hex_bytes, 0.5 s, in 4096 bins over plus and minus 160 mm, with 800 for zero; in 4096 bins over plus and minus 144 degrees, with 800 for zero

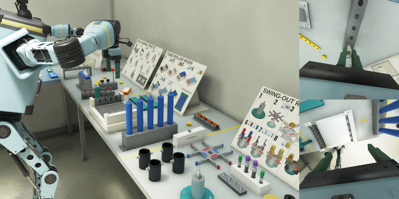R -174 415 1354, 0 100 0, 45 0 -89, 110. L -509 580 2205, 0 100 0, -43 0 90, 16. Base. Camera 1508, 0 38 93, 100 0 0

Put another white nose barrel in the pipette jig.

80080080080080080000086E64649C8048008AFFFF800800800
